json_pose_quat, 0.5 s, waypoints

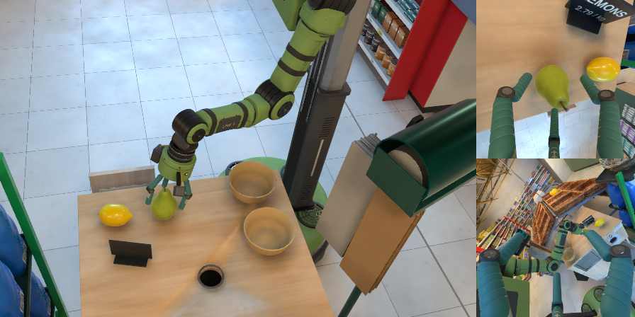R 409 -12 915, 14 96 -23, 95 -20 -25, 102. L 491 394 484, 29 12 -95, 88 36 31, 85. Camera 570 1143 1469, -22 -64 -74, -97 24 9
{"right": {"position": [0.409, -0.012, 0.915], "rotation": [0.464, -0.654, -0.432, -0.414], "gripper": 0.102}, "left": {"position": [0.491, 0.394, 0.484], "rotation": [0.088, 0.551, 0.819, 0.130], "gripper": 0.085}}

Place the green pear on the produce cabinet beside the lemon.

{"left": {"position": [0.474, 0.387, 0.574], "rotation": [0.139, 0.541, 0.804, 0.203]}}
